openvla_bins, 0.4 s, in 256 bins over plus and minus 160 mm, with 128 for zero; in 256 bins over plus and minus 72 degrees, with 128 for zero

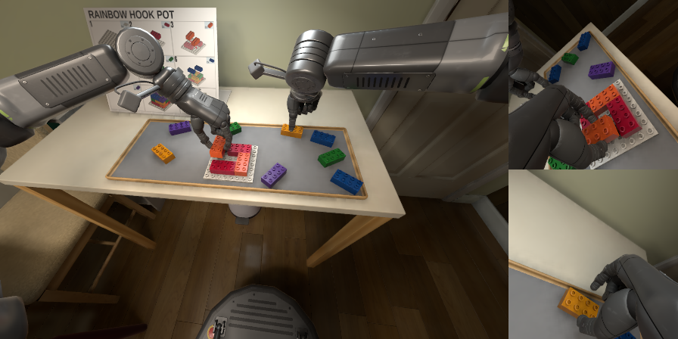R 116 -143 511, 3 60 80, 30 -77 57, 25, tips 15 19 124, 15 75 126, 6 44 74, -10 41 66, -21 39 60. L -93 -63 445, 2 61 80, -99 -8 9, 15, tips 15 -26 124, 16 -67 125, 7 -45 62, -10 -43 56, -22 -42 51. Base. Head 6 39. Camera 1198, -3 -60 -80

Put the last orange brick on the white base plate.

128 130 130 128 129 129 67 128 128 128 128 128 128 128 128 128 128 128 128 128 128 128 128 128 129 129 128 127 0 128 128 128 128 128 128 128 128 128 128 128 128 128 128 128 128 128 128 128 128
